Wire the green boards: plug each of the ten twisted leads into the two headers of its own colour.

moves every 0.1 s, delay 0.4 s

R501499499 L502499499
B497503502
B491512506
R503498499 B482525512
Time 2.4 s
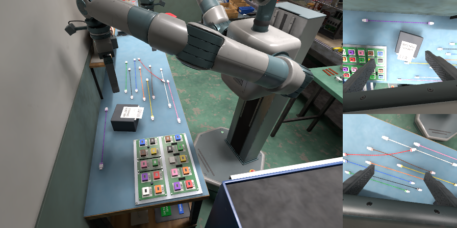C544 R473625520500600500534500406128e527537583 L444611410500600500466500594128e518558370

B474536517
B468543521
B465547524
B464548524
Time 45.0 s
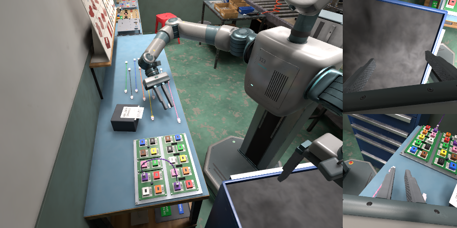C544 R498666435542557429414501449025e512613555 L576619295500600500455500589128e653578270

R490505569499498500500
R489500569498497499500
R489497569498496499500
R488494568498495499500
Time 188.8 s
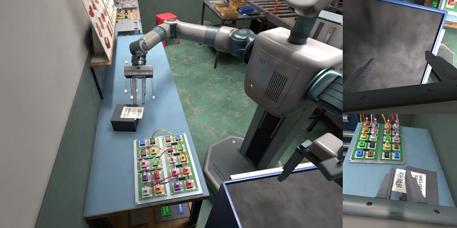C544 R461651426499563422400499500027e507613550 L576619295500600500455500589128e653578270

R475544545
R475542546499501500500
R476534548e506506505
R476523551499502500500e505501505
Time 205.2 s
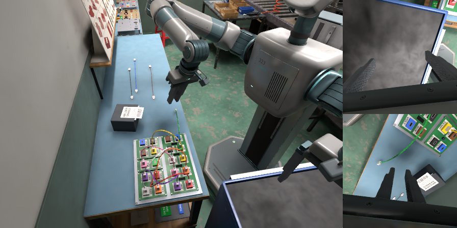C544 R500643420474595518414485452027e490565487 L576619295500600500455500589128e653578271

R519528527495522496500
R519529526495522496500
R518529524495520496500
R514530521496516496500
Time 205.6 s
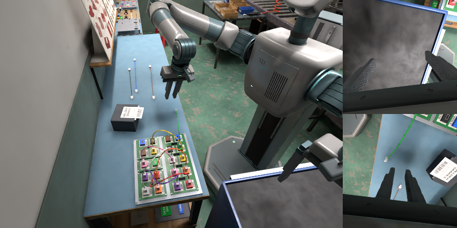C544 R501650432482597518404487475027e489572501 L576619295500600500455500589128e653578270

R510528515497511497500
R506524509498507498500
R503516505
hold
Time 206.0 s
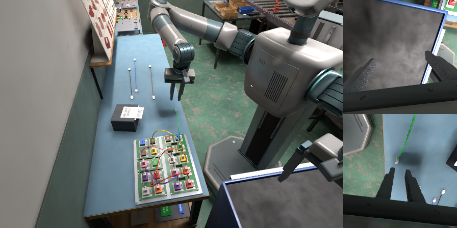C544 R507661440491598515400491500027e489579510 L576619295500600500455500589128e653578270

hold
hold
hold
R499503498499499499500
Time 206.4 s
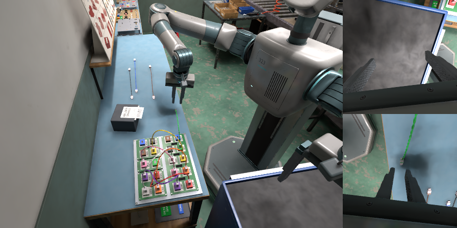C544 R508667442493599514400492506027e489584513 L576619295500600500455500589128e653578271

R498506495497498497500
R497514491495497495500
R496519489495497495500
R497522491496498496500
R499520493
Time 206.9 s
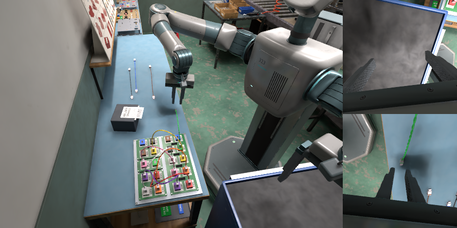C544 R508668442494599513400494505027e489585513 L576619295500600500455500589128e653578271

R500515497
R500509499
hold
R501502501
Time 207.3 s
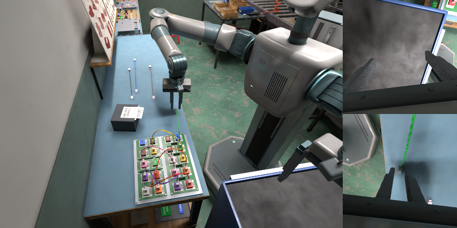C544 R507675438499600508400499503027e488591514 L576619295500600500455500589128e653578271

hold
hold
hold
R500499501500499500473
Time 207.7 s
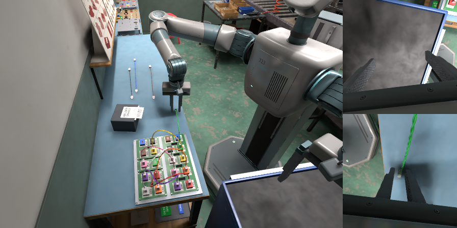C544 R506678438499600508400499503027e487593513 L576619295500600500455500589128e653578271

hold
hold
hold
hold
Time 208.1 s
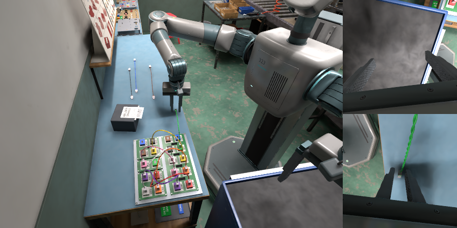C544 R507678438499600508400499502009e487593513 L576619295500600500455500589128e653578271

hold
R501494500
R500489498
R499482490
R496478480
R493477464499500500500
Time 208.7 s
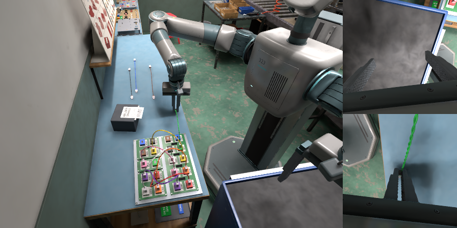C544 R506678438499600508400499502008e487593513 L576619295500600500455500589128e653578271

R489478451498500500500e493485458
R485478444495500499500e494488459
R480478443491499498500e496494469
R475476446486498496500e498500485
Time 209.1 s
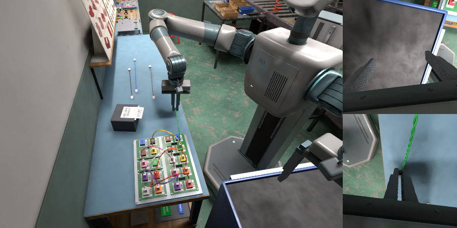C544 R505671432499600508400499502008e486589508 L576619295500600500455500589128e653578271

R470475450481498495500
R467474453478498494500
R465473454477497493500
R464473454477497493500
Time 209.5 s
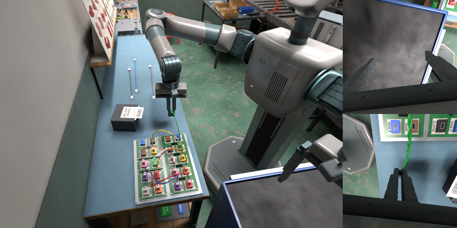C544 R498664413502600500400502501008e485586497 L576619294500600500455500589128e653578270

R464473454476497493500
R464473454476498494500
R465474455477498494500e497520494
R472480456479498494500e496521486
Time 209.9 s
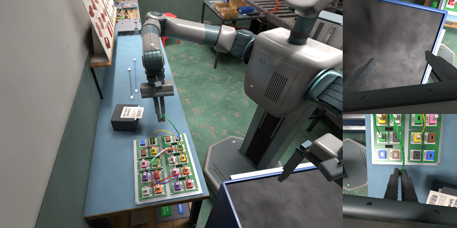C544 R486655396510596475401509496008e484590498 L576619295500600500455500589128e653578271

R481490458482498495500e496522482
R497508460487499497500e497522482
R511524463491500498500
R522537466
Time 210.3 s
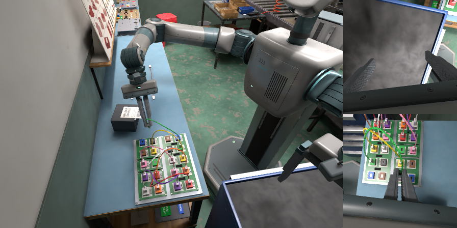C544 R474646381518585451402515490008e483597496 L576619295500600500455500589128e653578270

R526542469498500500500
R524540474
R519535480
R512525487
